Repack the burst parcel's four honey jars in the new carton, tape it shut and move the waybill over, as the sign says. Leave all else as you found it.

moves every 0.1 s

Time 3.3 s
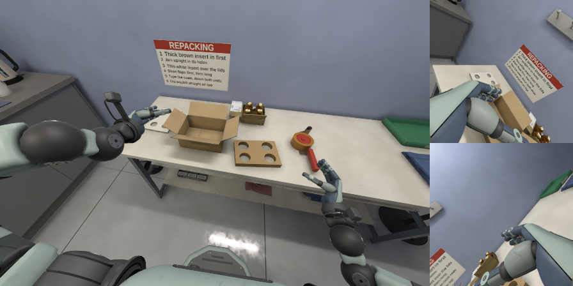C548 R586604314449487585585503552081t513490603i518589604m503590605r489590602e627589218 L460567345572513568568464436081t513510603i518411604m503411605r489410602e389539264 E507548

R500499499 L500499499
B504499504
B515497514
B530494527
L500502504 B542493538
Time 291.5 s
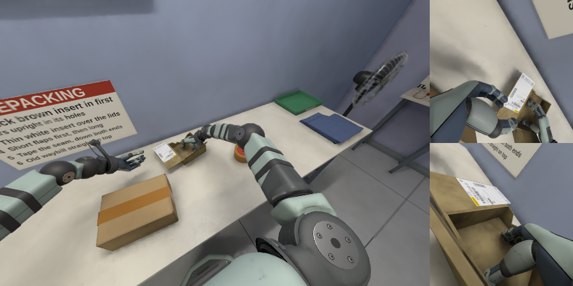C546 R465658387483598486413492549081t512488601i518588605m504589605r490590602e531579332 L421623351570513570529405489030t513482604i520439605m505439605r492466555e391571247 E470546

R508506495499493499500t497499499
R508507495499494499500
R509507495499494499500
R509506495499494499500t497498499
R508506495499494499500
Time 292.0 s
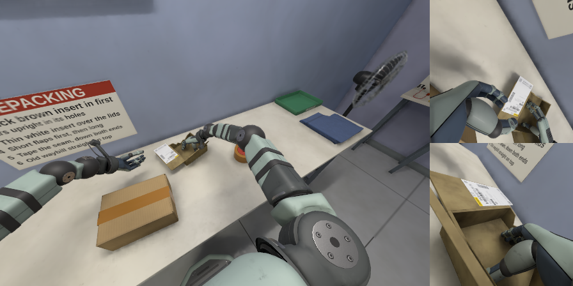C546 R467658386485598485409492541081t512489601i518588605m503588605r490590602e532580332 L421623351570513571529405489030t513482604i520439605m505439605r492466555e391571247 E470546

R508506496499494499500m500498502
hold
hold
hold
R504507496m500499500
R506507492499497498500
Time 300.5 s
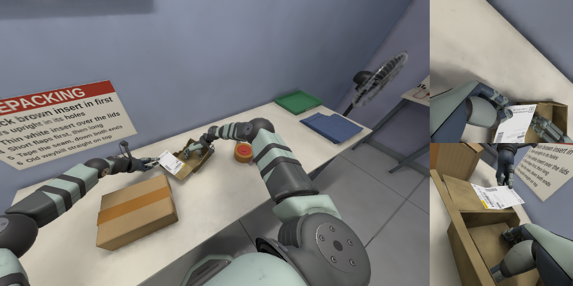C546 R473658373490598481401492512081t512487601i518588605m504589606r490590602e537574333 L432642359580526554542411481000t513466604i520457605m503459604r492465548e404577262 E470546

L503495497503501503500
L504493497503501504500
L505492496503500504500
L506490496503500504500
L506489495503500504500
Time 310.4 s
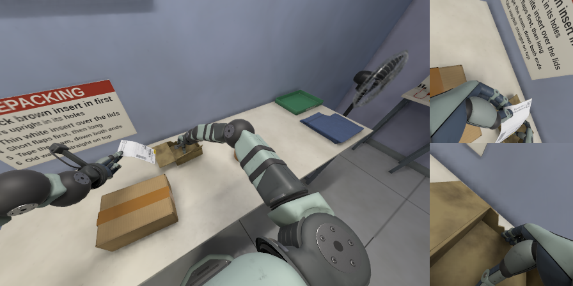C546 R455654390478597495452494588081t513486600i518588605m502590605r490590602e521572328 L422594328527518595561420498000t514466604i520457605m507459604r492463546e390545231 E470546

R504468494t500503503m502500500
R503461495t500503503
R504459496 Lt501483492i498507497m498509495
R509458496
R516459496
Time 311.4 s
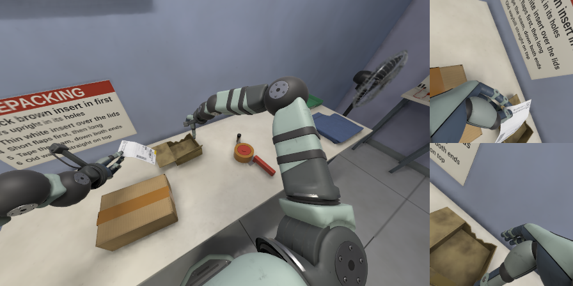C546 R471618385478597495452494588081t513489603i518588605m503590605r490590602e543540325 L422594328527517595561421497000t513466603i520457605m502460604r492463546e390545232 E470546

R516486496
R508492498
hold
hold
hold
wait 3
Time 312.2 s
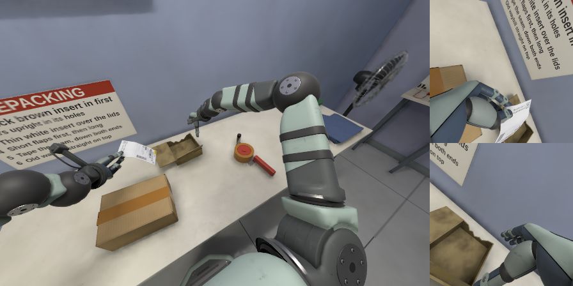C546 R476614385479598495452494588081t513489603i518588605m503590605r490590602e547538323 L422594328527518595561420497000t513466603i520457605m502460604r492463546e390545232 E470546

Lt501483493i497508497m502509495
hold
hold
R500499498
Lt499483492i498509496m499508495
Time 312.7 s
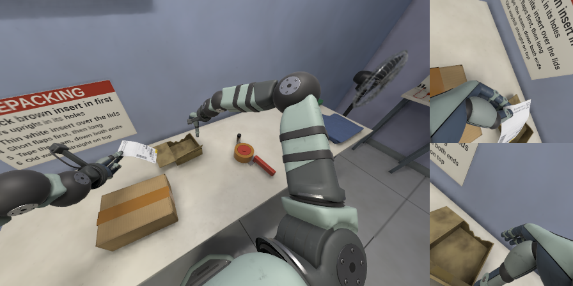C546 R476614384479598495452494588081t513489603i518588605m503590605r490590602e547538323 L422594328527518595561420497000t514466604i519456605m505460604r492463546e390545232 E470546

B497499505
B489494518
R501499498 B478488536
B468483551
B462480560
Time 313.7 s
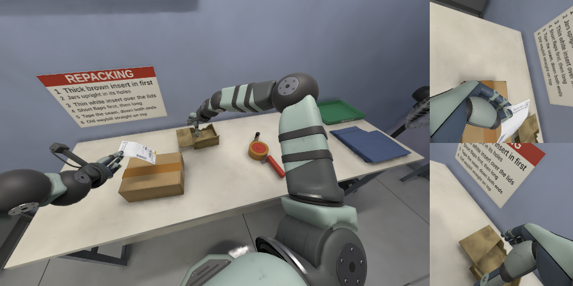C546 R475614385478598495452494588081t513489603i518588605m503590605r490590602e545538325 L421594329527517595561421497000t513466603i519456605m504460604r492463546e389546233 E470546

hold
hold
hold
hold
hold
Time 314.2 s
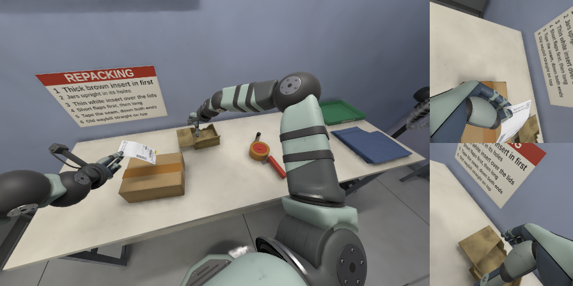C546 R476614384478598495452494588081t513489603i518588605m503590605r490590602e547538323 L422594328527517595561421497000t513466603i519456605m504460604r492463546e390545232 E470546

hold
hold
hold
hold
Rt503502501i500503499
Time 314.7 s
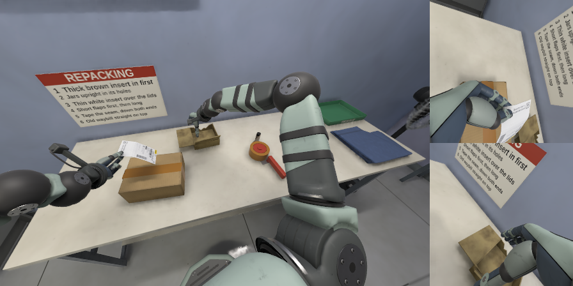C546 R476614384479598495452494588081t513489603i518588605m503590605r490590602e547538323 L422594328527518595561420497000t513466603i519456605m504460604r492463546e390545231 E470546

Rt523515502i501510496m500506499r500502499
Rt545541493i503522488m500519495r499510496
Rt547565477i504527481m500531487r497521489
Rt522577462m500530483r497523487
Rt494563464m500517489r497521484
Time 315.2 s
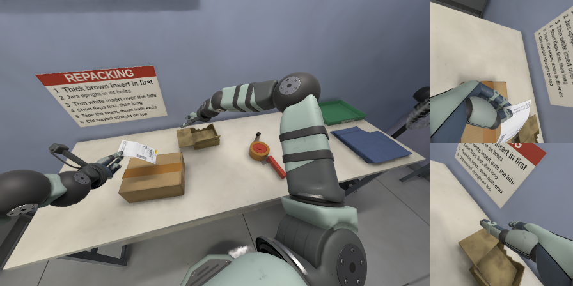C546 R476614384479598495452494588055t568549585i521615588m503619595r487609593e547538323 L422594328527518595561420497000t513466603i519456605m504460604r492463546e390545231 E470546

Rt482537479i501503497m500508493
Rt487513494m500504496r499503497
Rt493499503i496484513m500487509r500493506
Rt493486509i492458523m500448517r501461518
Rt486474510i492434519m501417495r504426502
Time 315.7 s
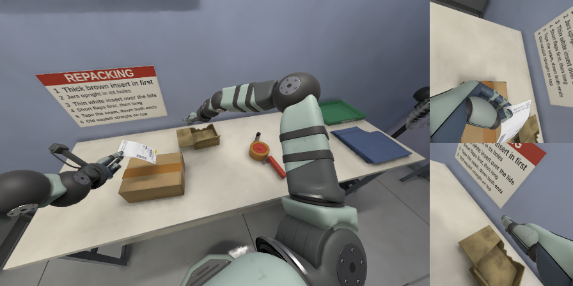C546 R476614384479598495452494588004t546577571i516593603m503594604r486597598e547538323 L422594328527518595561420497000t513466603i519456605m504460604r492463546e390545232 E470546

Rt477464504i497438508m502427466r506425470
Rt475467496i500462499m500460461r505453456
Rt483477494m500489475 Lt499483493i499508497
Rt490487495i500496499m501498491
Rt496496498m501500496r500500495
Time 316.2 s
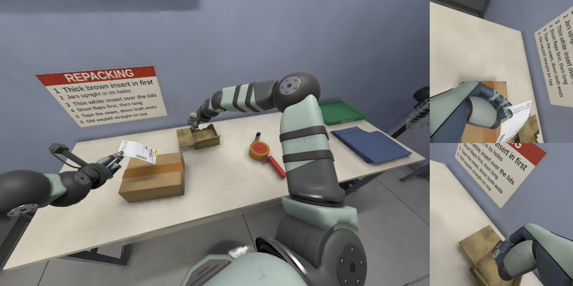C546 R476614384479598495452494588000t520539569i514543606m505537564r492534557e547538323 L422594328527518595561420497000t513466604i520456605m504460604r492463546e390545232 E470546

R500499495501499501500t498499499i500497499r500500498 L502501499501501501500
R497498487502496502500t499498499m500500499 L504504500502504503500
R494496477504493503500 L506514499503506503500
R491494467506489505500t498499499i500499500 L505528499503505503500
R489493460507487506500 L503533499502503502500
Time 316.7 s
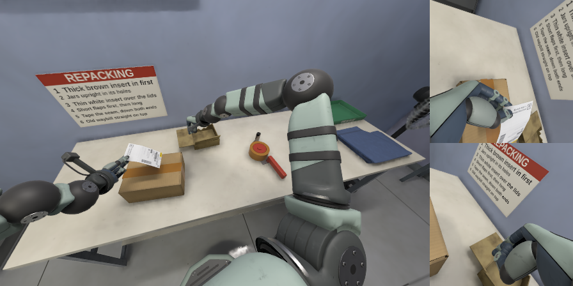C546 R472612374473596499442485580000t518537568i514541605m505537562r492534556e552536322 L424602328533515593564424490000t513466604i520456605m504460604r492463546e388550232 E470546

R488494458507486507500 L502528499
R488494457507485507500 L501517499
R489494458506485507500 L501507499
R489494458506486507500
R488494458507486507500
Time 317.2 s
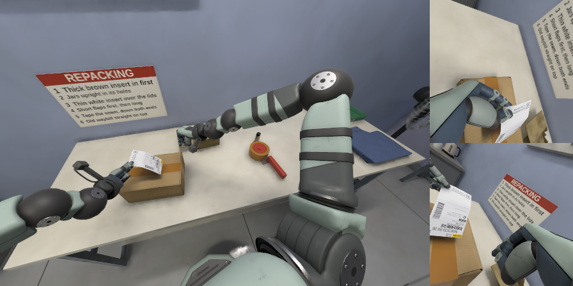C546 R465609352461592502427468560000t517537567i515540604m505537562r492534556e560535320 L424608328533515593564424490000t513466604i520456605m504460604r492463546e387555233 E470546

R488500462507487506500
R489513470505490505500
R492521480503493503500 L500500499
R495521491
R498515497e496514508
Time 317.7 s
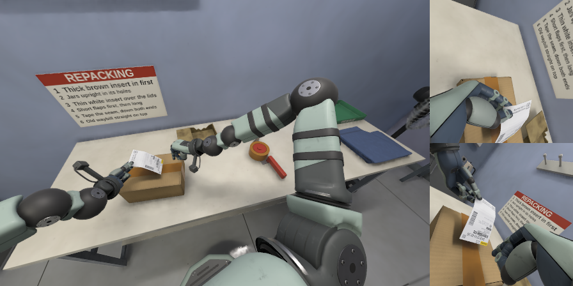C546 R461617341456590503422460547000t517537567i515540604m505537562r492534556e558541324 L424609328533515593564424490000t513466604i520456605m504460604r492463546e387555233 E470546

R500507498e499509505
Re499503502
hold
hold
hold
hold
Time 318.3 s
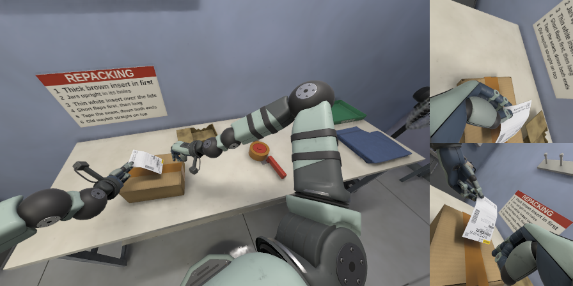C546 R461618341455589503422459547000t517537567i515540604m505537562r492534556e558543325 L424609328533515593564424490000t513466604i520456605m504460604r492463546e387555233 E470546

R501500500 L500499499
hold
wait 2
L498507500
L497516502500499500500
L497522503500498500500
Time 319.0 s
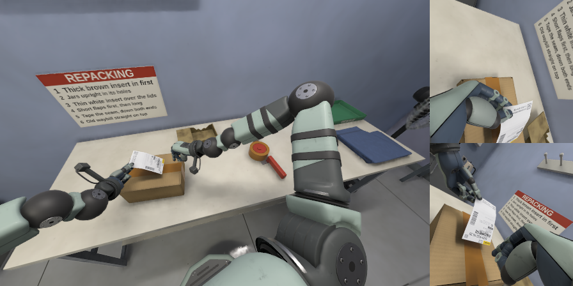C546 R461618341455589503422459547000t517537567i515540604m505537562r492534556e558543325 L423612329532515593564424490000t513466604i520456605m504460604r492463546e386558234 E470546

L498523503500498500500
L499519502
R500499499 L502515500
L504513499
L504511500
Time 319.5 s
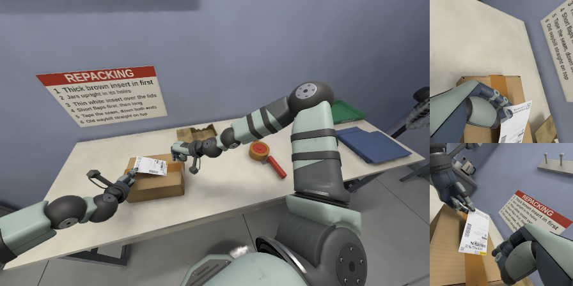C546 R461618341455589503422460547000t517537567i515540604m505537562r492534556e558543325 L423622330531515594564424491000t513466604i520456605m504460604r492463546e387563237 E470546

L502507500
hold
hold
hold
hold
R493502499
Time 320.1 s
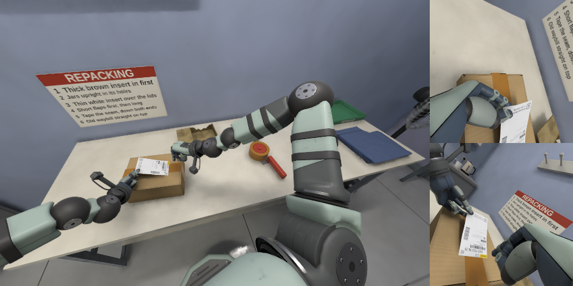C546 R460618341455589503422460547000t517537567i515540604m505537562r492534556e558543325 L424624330531515594564424491000t513466604i520456605m504460604r492463546e387565238 E470546

R484506498
R477508498500501500500
R475509497
R477511497
R480512497
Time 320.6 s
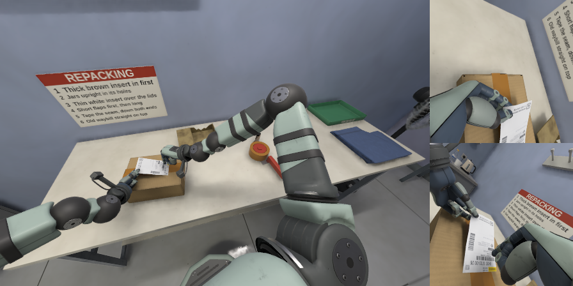C546 R449624340456590503422460548000t517537567i515540604m505537562r492534556e546545327 L424624330531515594564424491000t513466604i520456605m504460604r492463546e387565238 E470546

R486512498
R492512499
R496513499
R498511499
R499507498
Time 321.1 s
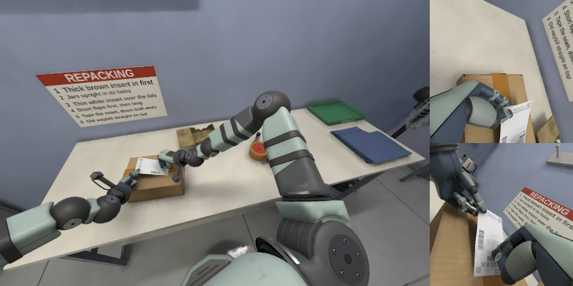C546 R445630340456590503422460548000t517537567i515540604m505537562r492534556e539550329 L424624330531515594564424491000t513466604i520456605m504460604r492463546e387565238 E470546

R500502499
hold
hold
hold
R501501499
R501502499
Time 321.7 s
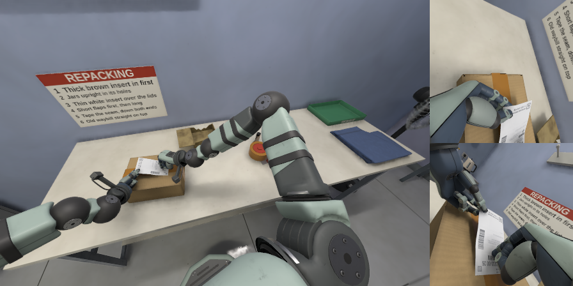C546 R445631340456590503422460548000t517537567i515540604m505537562r492534556e538551329 L424624330531515594564424491000t513466604i520456605m504460604r492463546e387565238 E470546

R501503499 Lt500483492i497509496
R500503499
R500503499
R501503499
R501503499
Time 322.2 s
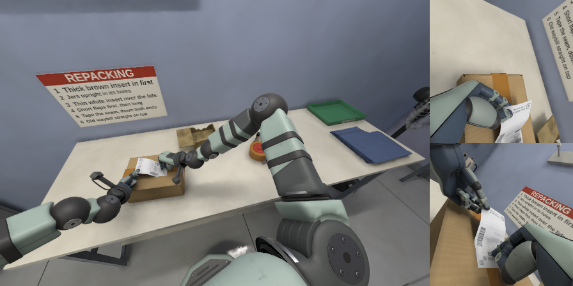C546 R444632340455589503422460548000t517537567i514540605m505537562r492534556e538552329 L424624330531515594564424491000t513466604i519456605m504460604r492463546e387565238 E470546

R501503500
R501503500 L500499499501499500500
R502504499 L500499499
hold
hold
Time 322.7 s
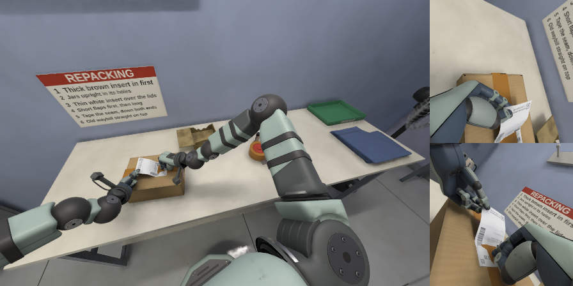C546 R444633340455589503422459548000t517537567i514540605m505537562r492534556e538553330 L424624330530514594564424491000t513466604i519457605m504460604r492463546e387565238 E470546

R501504500
hold
hold
Lt499487495i499506497m500507496
Lt500496498i500502499m500502498
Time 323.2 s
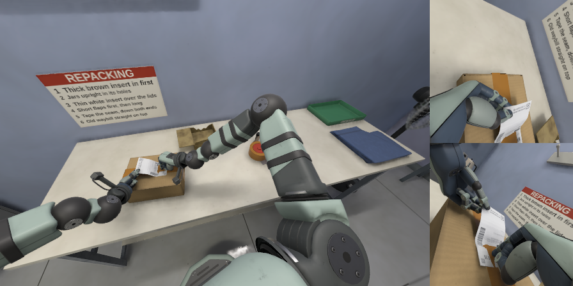C546 R444633340455589503422459548000t517537567i514540605m505537562r492534556e537553330 L424624330530514594564424491000t513466604i519457605m504460604r492463546e387565238 E470546

Ri500501500 Lt500501500i500499500m500499500
hold
Li500499500m500499500
Ri500502501 Lt500501500i500499500m500499500
Lt500503500i500497500m500497500
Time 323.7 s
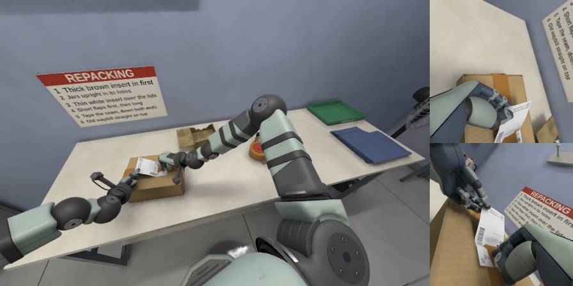C546 R444633340455589503422459548000t517537567i515539604m505537562r492534556e537553330 L424624330530514594564424491000t513468604i519455605m504458604r492463546e387565238 E470546

Ri499502501 Lt500508500i500493500m500490500r500501502
Lt500511500i500490500m500485500r500502505
Lt500508500m501483500r500502506
Lt500504501i501495500m501487500r500502506
Lm501492500r500501504
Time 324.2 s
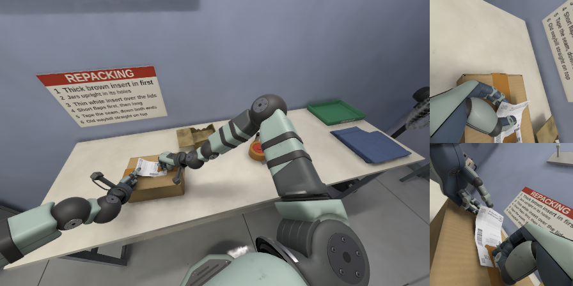C546 R444633340455589503422459548000t517537567i514540605m505537562r492534556e537553330 L424624330530514594564424491022t513478604i519445605m505441605r492466552e387565238 E470546

Lm501496500r500500503
Lm501499500
Lm501501500
Ri499500500 Lm500505500
Ri499500500 Lm499506501
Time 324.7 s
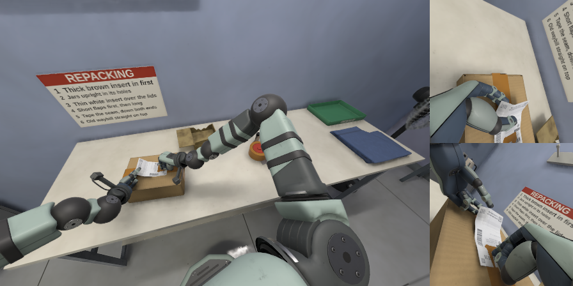C546 R444633340455589503422459548000t517537567i514541605m505537562r492534556e537553330 L423624330530514594564424491025t513478605i520444605m506438605r492466555e387565238 E470546

Ri499500500
Ri500501500 L496499499i500499500m500503500
Ri500501500 L491499498m500502500e496503492
L487499498e495504490
Ri499502501 L488500497e495505491
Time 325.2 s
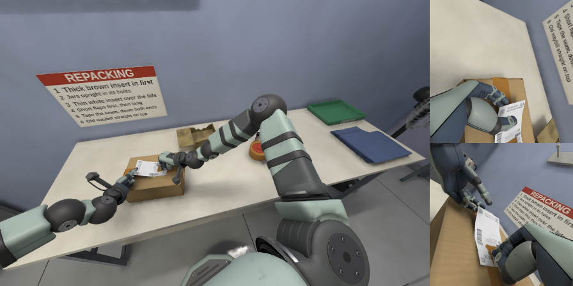C546 R444632340455589503422459548000t517537567i515540604m505537562r492534556e538553330 L420623330530514594564424491023t513478605i520443605m505443605r492466555e385565235 E470546

Ri499502501 L488500498
L488500497
Ri500501500 L485498496
L481495494
Ri500499500 L477490492
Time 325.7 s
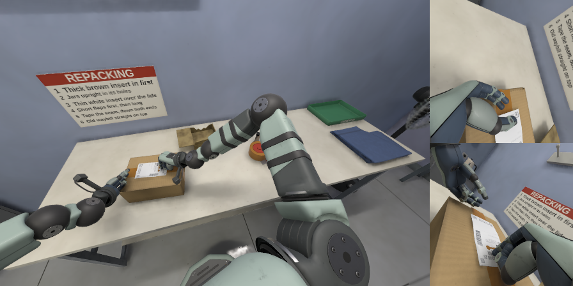C546 R444632340455589503422459548000t517537567i514541605m505537562r492534556e538553330 L412623328530514594564424491023t513478605i520443605m505443606r492466555e383566228 E470546

L474483490
Ri500498499 L473471489
Ri500499500 L473461489
L475457490
R502504499 L478460491
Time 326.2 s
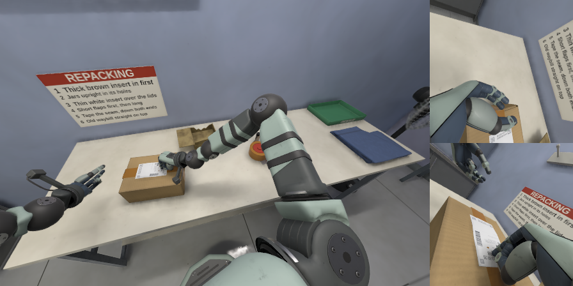C546 R444632341455589504422459548000t517537567i514540605m505537562r492534556e538553330 L398607323530514594564424491023t513478605i520443605m505443606r492466555e381560213 E470546

L484469494
L489479496
L495490498
L499496500
hold
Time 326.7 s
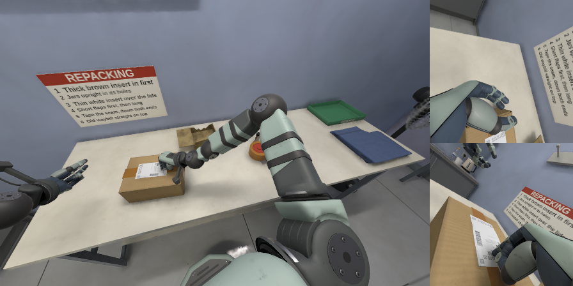C546 R444632340455589504422459548000t517537567i514541605m505537562r492534556e538553330 L392597321530514594564424491023t513478605i520443605m505443606r492466555e381557208 E470546

hold
hold
hold
hold
L502500500
hold
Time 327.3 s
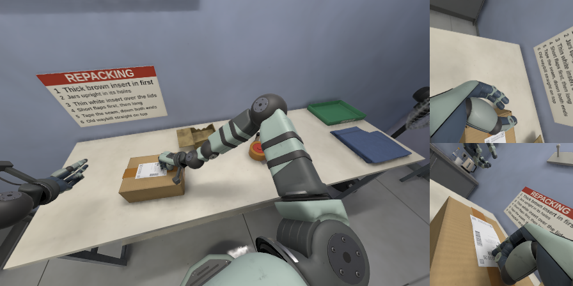C546 R444632340455589504422459548000t517537567i514540605m505537562r492534556e538553330 L392597321530514594564424491023t513478605i520443605m505443606r492466555e381557208 E470546

hold
hold
R498504499
R492503498
R486503496
R482503495500500500500
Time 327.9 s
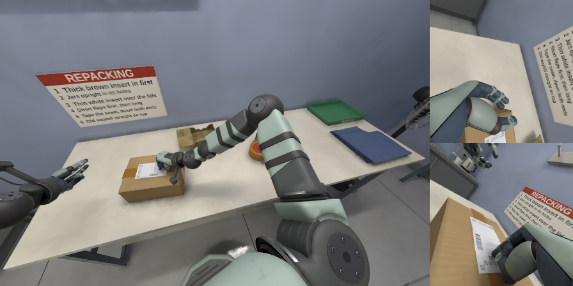C546 R442632340455589503422459548000t517537567i515539604m505537562r492534556e534553329 L392597321530514594564424491023t513478605i520443605m505443606r492466555e381557208 E470546

R482502495
R483502496
R483502496i499502501
R483502496
R483502495
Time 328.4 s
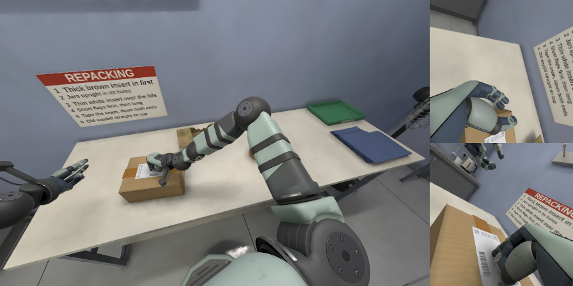C546 R432632338455589504423459548000t517537567i515539604m505537562r492534556e527554328 L393597321530514594564424491023t513478605i520443605m505443606r492466555e382557208 E470546

R483502496i499502501
R483502498
R483502500
R488502506
R497502514
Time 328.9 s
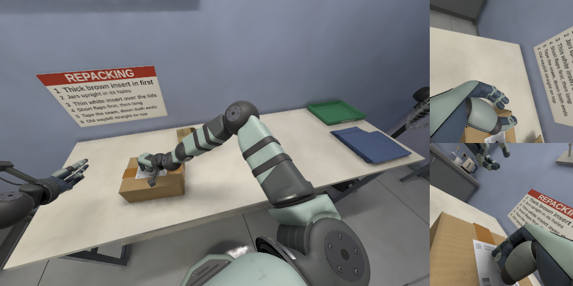C546 R423632339455589504422459548000t517537567i515539604m505537562r492534556e520556326 L393597321530514594564424491023t513478605i520443605m505443606r492466555e382557208 E470546

R509502517
R520502513
R527502507
R529502505i499500500
R528502504i500499500
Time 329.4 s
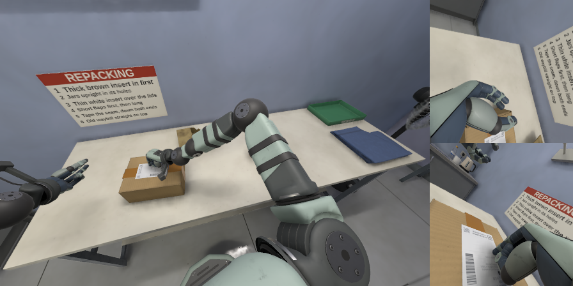C546 R432633344455589504423459548000t517537567i514544606m505537562r492534556e527555328 L393597321530514594564424491023t513478605i520443605m505443606r492466555e382557208 E470546

R528502504
R528501503
R528502503i500497499
R525502498i501496499
R520502489
